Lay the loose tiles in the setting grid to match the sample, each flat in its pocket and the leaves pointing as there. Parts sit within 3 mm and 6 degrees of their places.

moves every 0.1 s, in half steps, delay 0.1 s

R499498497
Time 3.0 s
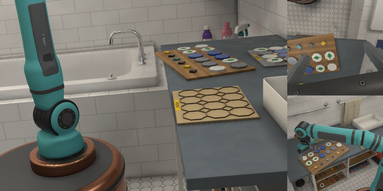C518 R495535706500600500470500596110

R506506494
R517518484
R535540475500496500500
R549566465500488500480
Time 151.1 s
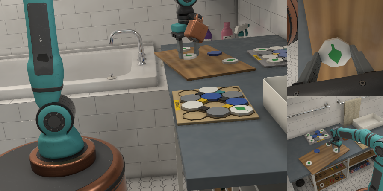C518 R536594621500600501590499544057

R484498365497484501500
R483498365497484501500
R484500365497484501500
R483502364498486499500
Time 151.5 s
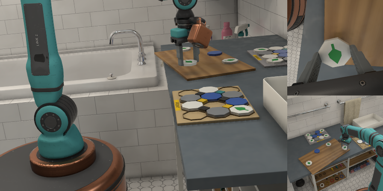C518 R534594597500600501585500553057

R484502364498486499500
R484504365497484501500
R485504366497484501500
R486506366497484500500
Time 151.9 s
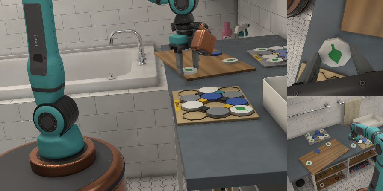C518 R531595572500600501580499560057

R487508376498484499500
R488510390497484500500
R489510417497486500500
R492512442497490500500
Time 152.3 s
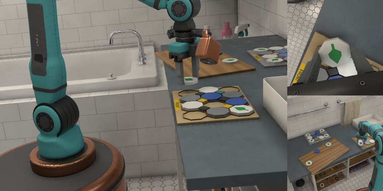C518 R529597552500600501574500568057

R495512468
R497510486
hold
hold
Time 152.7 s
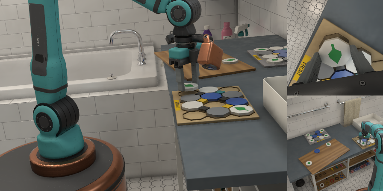C518 R528599548500600500572500569057

R499498501
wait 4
R497498503
hold
R497496503
hold
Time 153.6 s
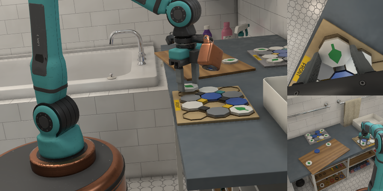C518 R528599548500600500572500569057

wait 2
R497506500
R497514500
R497518500
R500514500
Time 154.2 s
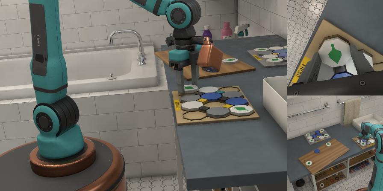C518 R528602548500600500572500569057

hold
R499502501500500500514
hold
hold
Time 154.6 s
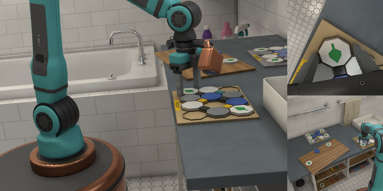C518 R528603548500600500572500569071

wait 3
R497478503
R499462513500498500500
R501454545499494499500
R503460583500490500500
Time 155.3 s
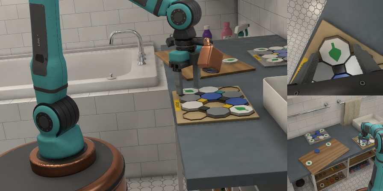C518 R529599549500600500572500570071

R505468612500484500500
R506476623501480499497
R505482626501476499500
R505486628502476499500
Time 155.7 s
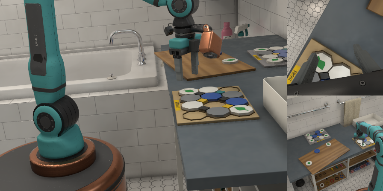C518 R530594569500600499564500577068

R505488627502474499500
R506490628502474499497
R506492629503474501500
R505494629503476501500
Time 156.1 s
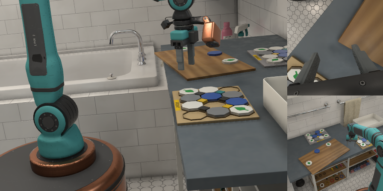C518 R531592591500600499551500586065

R506494628502476499500
R505494628502476499500
R506494630502474499500
R507496629502474499500
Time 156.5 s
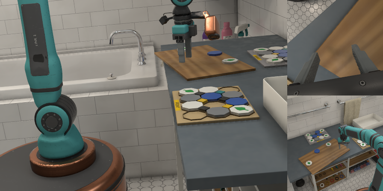C518 R532591614500600499537500593065

R506498628502474499500
R507498628503476501500
R506498627502476501500
R507498628502476500500
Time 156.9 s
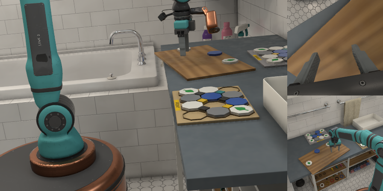C518 R534591638500600500522500598065

R506500629502474500500
R507500629502474500500
R506502628502474500500
R507502628502476500500
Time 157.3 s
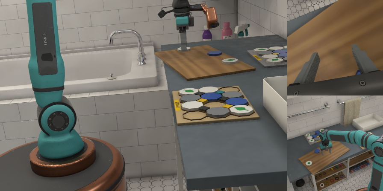C518 R535591658500600500508500600065

R505504628502476500500
R507506628502476500500
R506508624502474500500
R506510619502476500500
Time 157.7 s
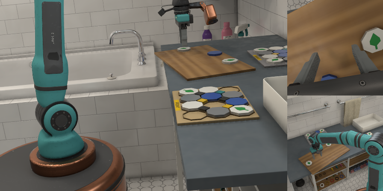C518 R537592684500600500491500600065

R505512597502480500500
R503512571502484500500
R503512539
R500512518
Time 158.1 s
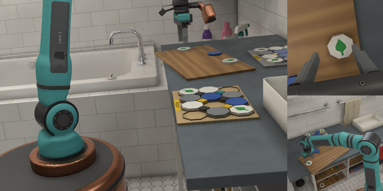C518 R537595700500600500478500598065

hold
R500502500500500500500
hold
hold
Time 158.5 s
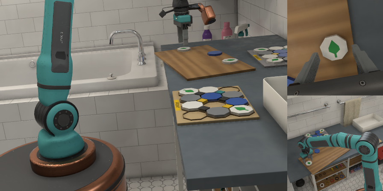C518 R538596702500600500478500597065

hold
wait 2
R499496496
hold
R499498496
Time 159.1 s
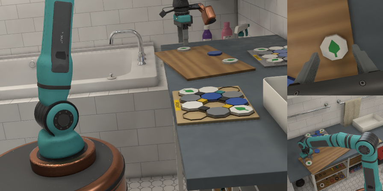C518 R538596701500600500478500597065

hold
hold
hold
R500514498
R500528498
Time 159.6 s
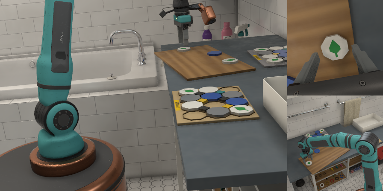C518 R538596701500600500478500597065

R500536498
R498528498
R498516498
R498506498
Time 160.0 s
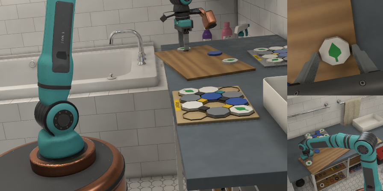C518 R538602701500600500478500597065

hold
R498498498500500500460
R498496498500500500460
R498496498500500500460
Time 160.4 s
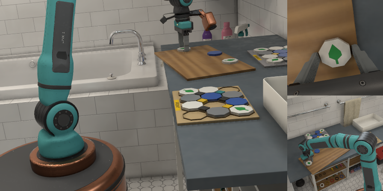C518 R538603701500600500478500597057

R498496500500500500490
R498498500500500500490
R498498500500500500490
hold
hold
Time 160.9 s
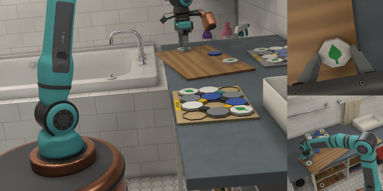C518 R538603701500600500478500597057

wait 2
R501478496
R501462488
R505456454500498498500
R509466416500496498500
R514476384500492500500
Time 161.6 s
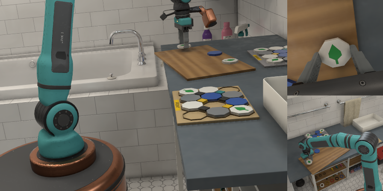C518 R539598697500600500477500597057

R518482373500488500500
R518488371500486500500
R517490370500486500500
R516492369498488499500
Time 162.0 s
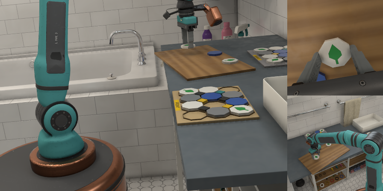C518 R542595674500600501470499595057

R517492369498488499500
R516494368498486499500
R517496370498486499500
R517496369498486499500
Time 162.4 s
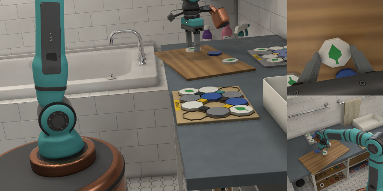C518 R545594651500600501462499593057

R518496369498486499500
R517496368498486499500
R517498369498486499500
R517498370498488499500
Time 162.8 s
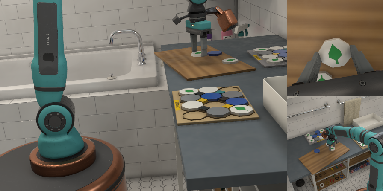C518 R548594627500600501455499589057

R518498370498488499500
R518498371498486499500
R518500370498486499500
R517500370497486501500
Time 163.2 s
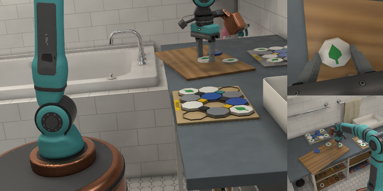C518 R551594607500600501449499586057

R518502370497486501500
R518502371497486501500
R518502369498486499500
R518504370498488499500
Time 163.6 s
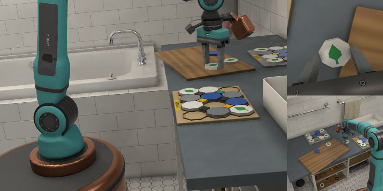C518 R555595580500600501440499580057

R517506372498488499500
R517508381498486499500
R515510393497486500500
R510510420499488502500
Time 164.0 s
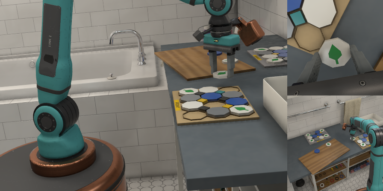C518 R558596558500600501434500575057

R507510444499492501500
R503508470
R500508486499498499500
R499506496
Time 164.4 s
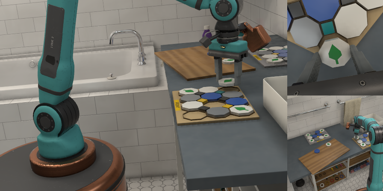C518 R559599548499600500431499572057

hold
R499498501
hold
hold
hold
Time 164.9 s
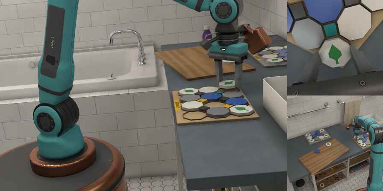C518 R560599547500600500430500572057

hold
R497496503
R496496504
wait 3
R499508501
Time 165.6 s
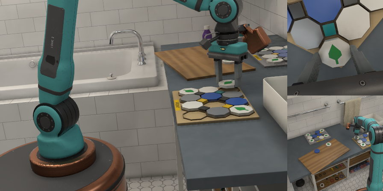C518 R559599548500600500430500572057

R499516501
R499518501
R499512501
R499506501
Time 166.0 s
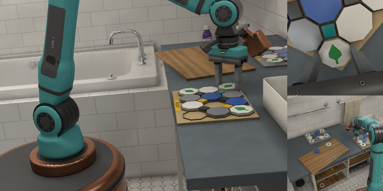C518 R559603548500600500430500572057

R499502501500500500514
hold
hold
hold
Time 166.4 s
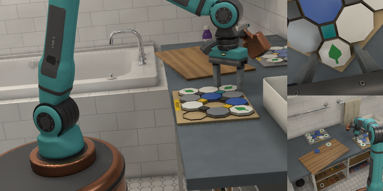C518 R559603548500600500430500572071

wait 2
R497478503
R497460511
R501450545
R504456582500498500500
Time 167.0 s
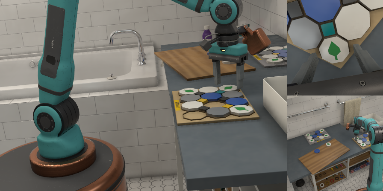C518 R559598550500600500430500572071

R506466612500494500500
R506474623500492500497
R505480627501492499500
R508486629501494499500
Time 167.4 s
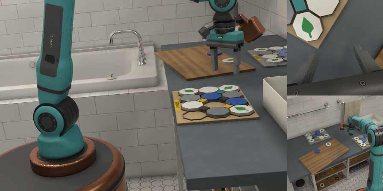C518 R561593571500600499427500569068

R507488630501494499500
R506490630500492500497
R507490629501492501500
R506494628503492500500
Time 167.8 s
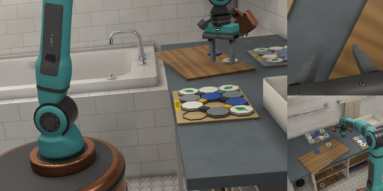C518 R563591595500600499424500565065

R507494628503492500500
R507496630502492499500
R508498630502492499500
R507500630502494499500
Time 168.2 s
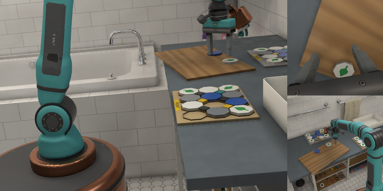C518 R564591618500600499421500562065

R507500629502494499500
R508500630500492500500
R509502628501492502500
R507504629503492500500
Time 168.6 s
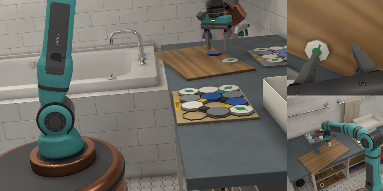C518 R566591639500600499419501558065

R508508626503492500500
R507508619502492499500
R505512598
R503514570502496499500
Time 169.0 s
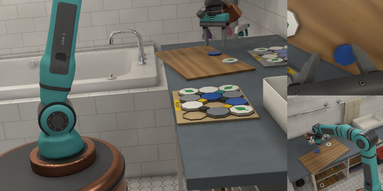C518 R567593663500600499416500554065

R501512539
R501512516
hold
hold
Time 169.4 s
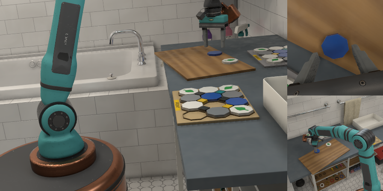C518 R568596668500600500415500553065

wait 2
R498498501
R498500501
R498514501
R497530499
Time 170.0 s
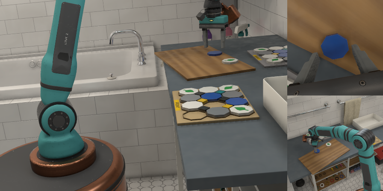C518 R568596668500600500415500553065

R497532499
R497522499
hold
hold
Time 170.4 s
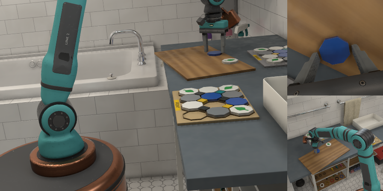C518 R567602668500600500415500553065

hold
R497498499500500500460
R497498499500500500460
R498498501500500500460
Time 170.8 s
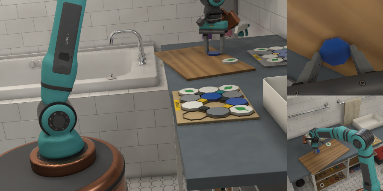C518 R567602668500600500415500553057

R500498500500500500490
R500498500500500500490
R499498498500500500490
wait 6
R499498498
hold
hold
R498480497
R497462488
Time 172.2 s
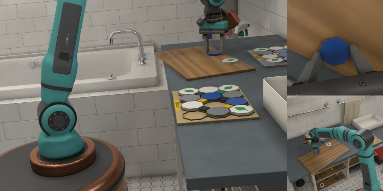C518 R567602668500600500415500553057

R490456454
R485464417500502500500
R481476387500504500500
R480484375500506500500
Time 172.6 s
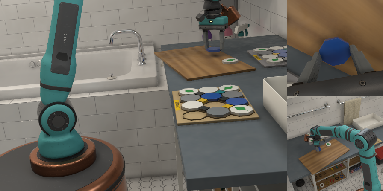C518 R566595659500600500416500554057

R479488373500506500500
R479492372498506501500
R478492372497506499500
R477494372497506500500
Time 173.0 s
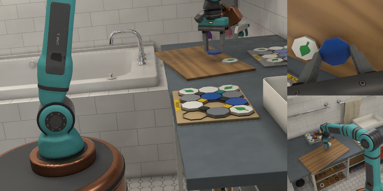C518 R562594636500600501418499557057

R479494373497506500500
R479494372498506501500
R478496372498506501500
R477496372
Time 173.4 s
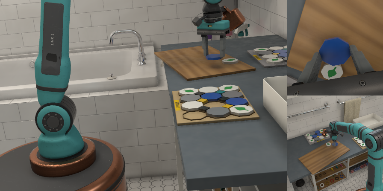C518 R559593613500600501420499560057

R478496373499504498500
R480496374499506498500
R480498374497506500500
R479498373498506501500
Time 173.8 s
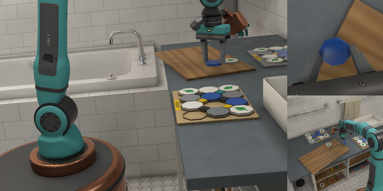C518 R555593589500600501422500563057

R478498373498506501500
R479500372498506501500
R477500372497506500500
R479500372497506500500
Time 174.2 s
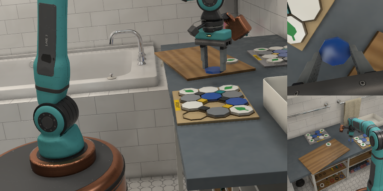C518 R552593569500600501424499565057

R478500373497506500500
R480502373499506501500
R478504373
R480506373499506499500
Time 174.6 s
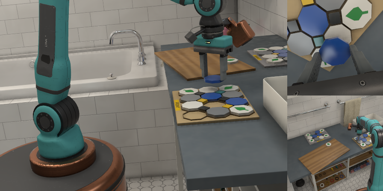C518 R548594543500600501427499568057

R479508382499506499500
R482508395497506500500
R487510419499504501500
R491510443
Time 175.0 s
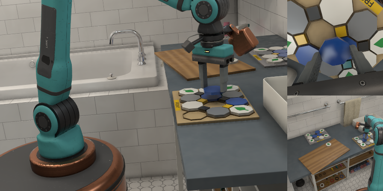C518 R544596523500600501429500571057

R494510469
R497510486
R497506497499502499500
R497500500
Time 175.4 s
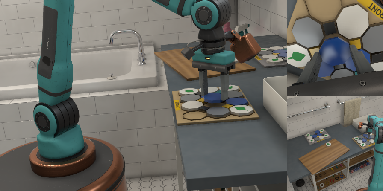C518 R544598517500600501430499571057

hold
hold
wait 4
R497496503
hold
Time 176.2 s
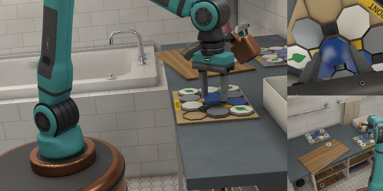C518 R544598517500600500431500572057

hold
hold
R499506501
R499514501
R499516501
